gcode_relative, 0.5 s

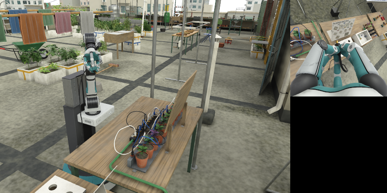R 448 -438 608, 54 -60 -59, -84 -42 -34, 7, tips 0 -7 138, 9 -2 144, 8 9 144, -12 8 142, -10 -5 146. Base. Camera 1231 -1438 983, -37 84 -40, 91 42 3

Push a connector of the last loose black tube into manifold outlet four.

G91 G1 X-0.8 Y0.3 Z0.2 A0.0 B0.0 C0.0 S30.9
